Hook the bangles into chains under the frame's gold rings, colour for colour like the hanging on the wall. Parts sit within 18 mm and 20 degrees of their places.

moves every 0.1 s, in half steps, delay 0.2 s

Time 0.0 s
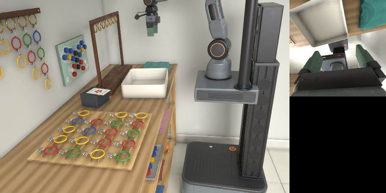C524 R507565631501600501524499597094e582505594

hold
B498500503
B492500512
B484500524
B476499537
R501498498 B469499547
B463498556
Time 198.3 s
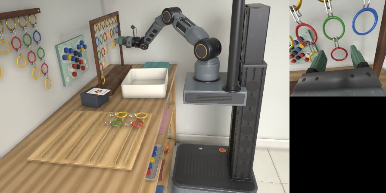C524 R442579693403483514515500599067e537540633

hold
hold
R523500495
R547500491499498497500
R571498478497498490500
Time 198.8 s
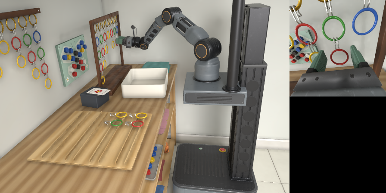C524 R444580692403483514515500599067e538539632

R584500463495496484500
R584500444493494477500
R574502430489492469500
R560504421488490466500
R548508415488490466500
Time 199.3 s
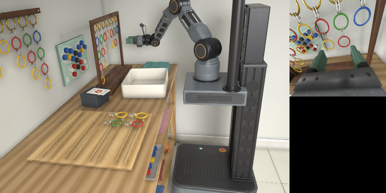C524 R465580681401501511511503599067e551522624

R536510411486488466500
R530508407486488466500
R522508404489490465500
R516508402489490465500
R511508400489492465500
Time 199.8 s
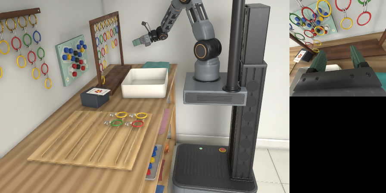C524 R475582654407536499504513599067e561509606

R508508401491492465500
R505512398493492464500
R504516396493492464500
R504522396493492466500
R504526396491492465500
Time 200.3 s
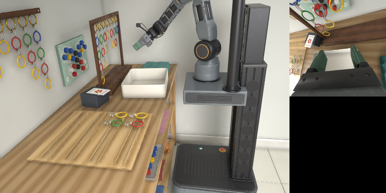C524 R477585628422562490503520598067e569504591

R502528395491490465500
R502528395492490468500
R504528394494490468500
R507528393496490467500
R508526395497492465500
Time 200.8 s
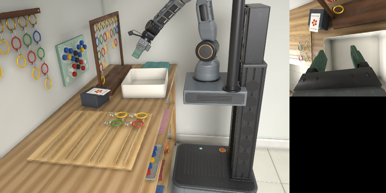C524 R478593599447582480502525597067e570504586

R506526394497494465500
R502524395497496465500
R498526394500498464500
R495526395500500462500
R495528397500502462500
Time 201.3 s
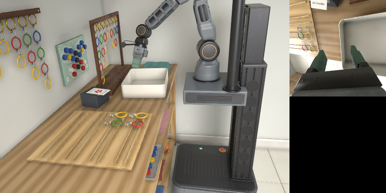C524 R479600571478595478506524597067e560506582

R494530399500502464500
R494532399501502465500
R499534398501502465500
R504536400503504465500
R510538402505504466500
